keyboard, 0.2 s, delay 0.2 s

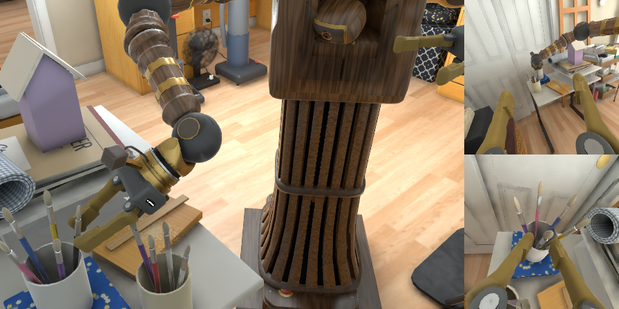R -210 462 460, -77 51 -38, -44 0 90, 29. L 319 305 707, -94 7 -33, -33 -8 94, 100. Camera 1348, 0 58 81, 100 0 0

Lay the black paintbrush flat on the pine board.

R> x29
